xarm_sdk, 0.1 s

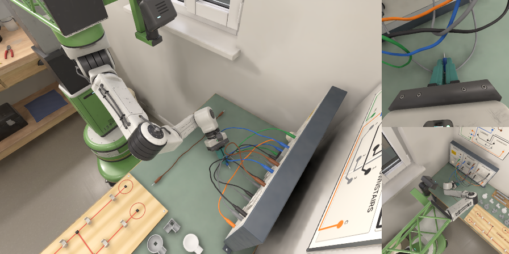R 848 162 878, 73 -23 -64, -30 -95 0, 10. Base. Camera 994 -226 1691, -39 43 -81, 76 65 -2
arm.set_servo_cartesian([848.3, 162.2, 878.4, -180.0, -49.9, -17.4])
arm.set_gripper_position(90)
base.move(0.0, 0.0, 0.0)

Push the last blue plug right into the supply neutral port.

arm.set_servo_cartesian([848.3, 162.2, 878.0, -180.1, -49.9, -17.4])
arm.set_gripper_position(3)
